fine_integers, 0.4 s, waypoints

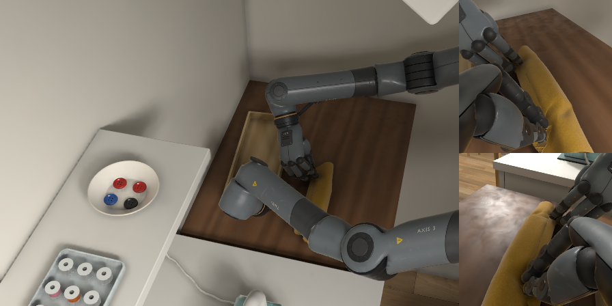R 525 -162 28, -48 -1 -88, -2 100 0, 0, tips 16 40 124, 24 49 124, 6 50 126, -13 47 121. L 525 -9 28, -48 -1 -88, -1 100 0, 0, tips 15 -41 124, 24 -52 125, 6 -52 125, -13 -48 121. Base. Camera 289 951 1275, 27 -65 -71, -95 -31 -8
52518,-16181,2767,193,-26377,72,0,1551,3959,12394,2365,4915,12449,560,5006,12585,-1256,4704,12108,52497,-929,2778,174,-26419,98,0,1498,-4086,12425,2387,-5168,12531,560,-5234,12528,-1265,-4790,12081,0,0,0

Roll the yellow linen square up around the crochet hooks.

52552,-16220,2812,190,-26374,70,6210,1652,402,12402,2688,8771,12494,560,8914,12529,-1613,8738,12129,52503,-954,2833,176,-26421,95,3059,1687,-2032,12371,2600,-7221,12554,560,-7123,12465,-1403,-6835,12152,6,0,3
